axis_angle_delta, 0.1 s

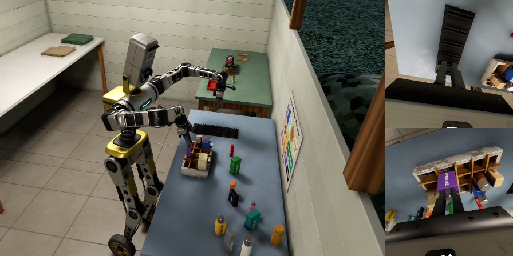R 365 39 156, 34 8 -94, -24 97 0, 16. L 388 460 196, 0 0 -100, 25 -97 0, 13. Base. Camera 924 -1293 1189, -32 78 -54, 91 41 5

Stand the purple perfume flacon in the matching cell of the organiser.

right position: 0.0 0.0 -2.5; rotation: 0.79 0.07 0.61 0.1; gripper: 0.7
left position: 0.0 0.0 0.0; rotation: -0.43 0.90 0.02 0.1
